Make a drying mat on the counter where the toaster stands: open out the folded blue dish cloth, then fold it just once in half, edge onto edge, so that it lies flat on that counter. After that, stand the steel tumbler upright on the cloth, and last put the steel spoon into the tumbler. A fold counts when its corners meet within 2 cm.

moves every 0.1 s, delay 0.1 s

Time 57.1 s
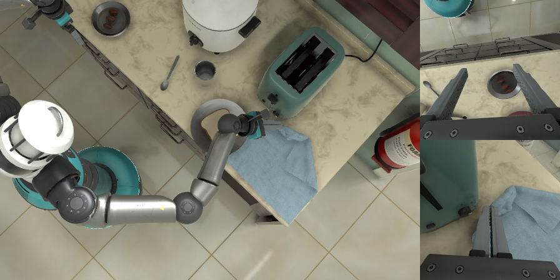C579 R561835331574564519524500403002e487793260 L393802394501600500430500571080e329766390

R505517496500499500522
R503509497
R500503499500500500500
hold
R500499500
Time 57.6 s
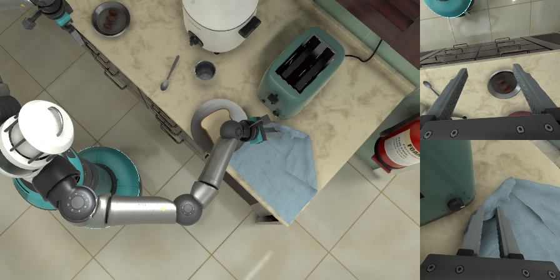C579 R562842330574564520526500403024e487796259 L393802394501600500430500571080e329766390

R500493498500501501500
R500486495500503501503
R500483490500505502500
R502484485500508502500
R504491479499512502500
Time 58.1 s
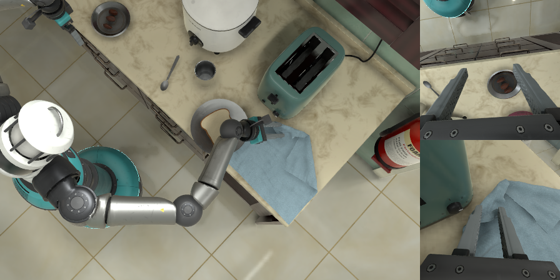C579 R562836327574566516521501402027e487794258 L393802394501600500429500571080e329766390

R505497476499515502500
R506500475499517502500
R506501475500517502500
R506502475500517503500
R506502474499517503500
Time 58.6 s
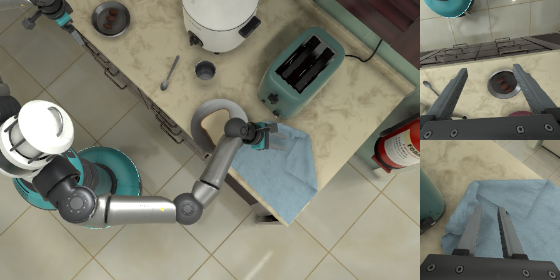C579 R565835314572569494492500400027e487793260 L393802394501600500430500571080e329766390

R506501475499517502500
R505501476499517502500
R505501476499517502500
R504501479500515502500
R503501483500511501500
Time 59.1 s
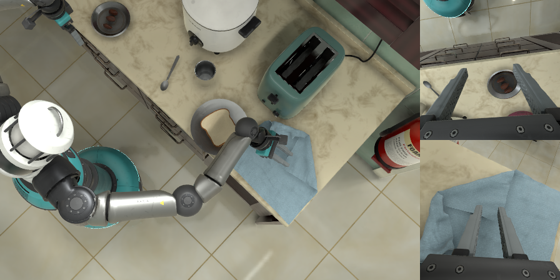C579 R569836301563572472461498408027e487792267 L393802394501600500430500571080e329766390

R502500489500507501500
R501500495499504501500
R500500499
hold
hold
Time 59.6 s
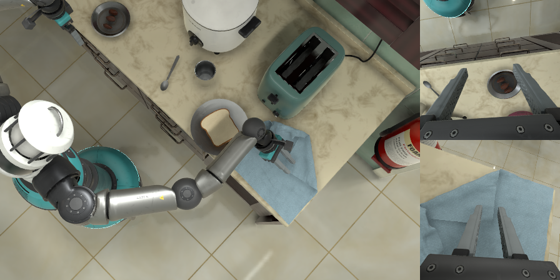C579 R569836297559573466453496412027e486792270 L393802394501600500430500571080e329766390

R500505500
R500509500
R500511499500499499500
R500510500
R500507500
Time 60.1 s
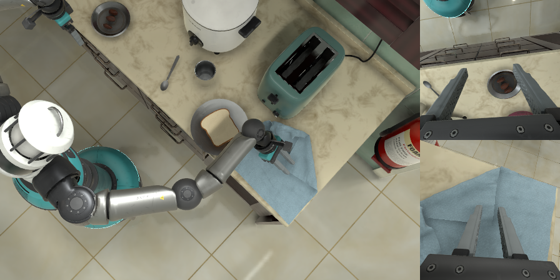C579 R569840296560573466453497412027e486794269 L393802394501600500430500571080e329766390

hold
hold
hold
hold
R500502500
R500504500
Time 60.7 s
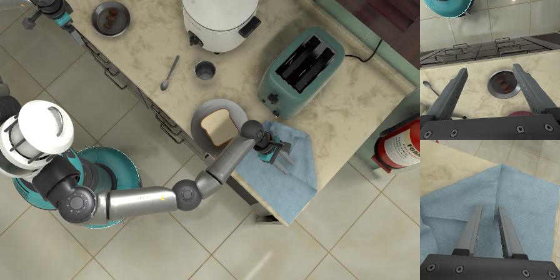C579 R569841297560573466454497412027e486794269 L393802394501600500429500571080e329766390

R500505500
R500505500
R500505500
R500505500
R500505500
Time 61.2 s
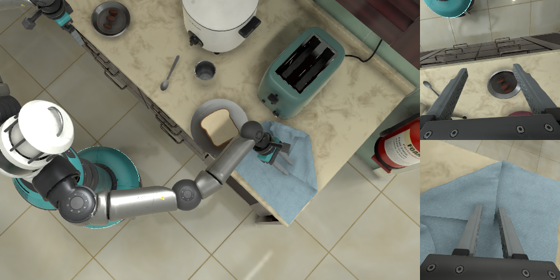C579 R569844297560573466453497412027e486796269 L393802394501600500430500571080e329766390

R500500500
hold
hold
hold
hold
hold
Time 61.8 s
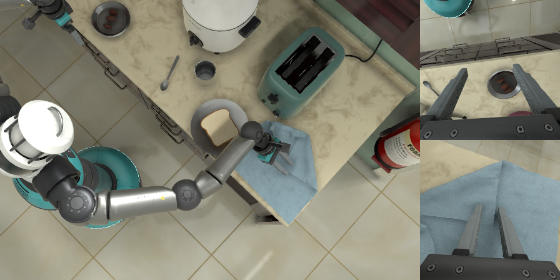C579 R569844297560573466453497412027e486796269 L393802394501600500430500571080e329766390

R500500500500500500473
hold
hold
hold
hold
